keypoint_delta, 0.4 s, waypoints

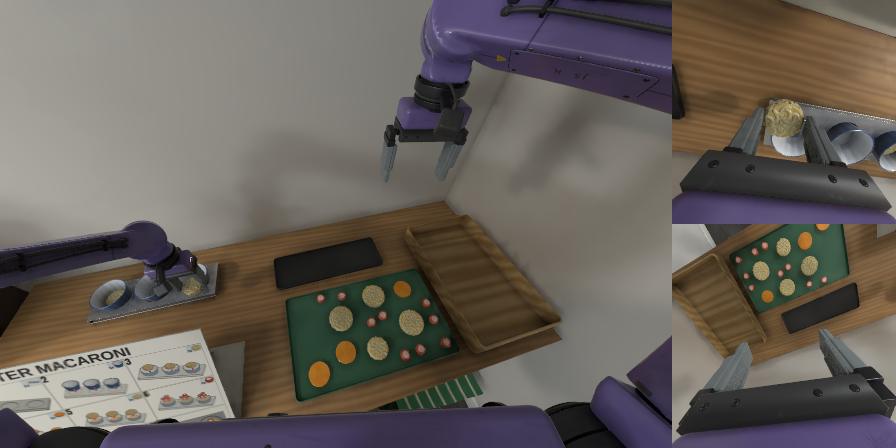R 144 253 345, 0 100 0, -100 0 -4, 94. L -415 597 290, 1 100 0, -97 0 -25, 56. Base. Head -2 49. Camera 1531, 0 76 65, 100 0 0

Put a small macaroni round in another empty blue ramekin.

R500500500 L371505518502500500491501497 B500500500
